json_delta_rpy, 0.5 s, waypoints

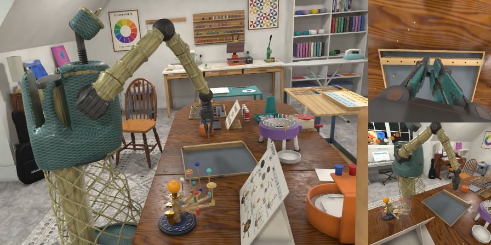R 729 52 898, 6 9 -99, 89 -45 1, 12. Base. Camera 132 -1646 1560, 24 92 -32, 96 -27 -8

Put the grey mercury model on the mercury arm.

{"arm": {"position": {"x": -44.1, "y": -84.2, "z": 52.9}, "rotation": {"roll": 0.0, "pitch": 0.5, "yaw": -14.0}, "grip": 0.00}, "base": {"forward": 0.1, "left": 0.0, "turn_left": 0.0}}
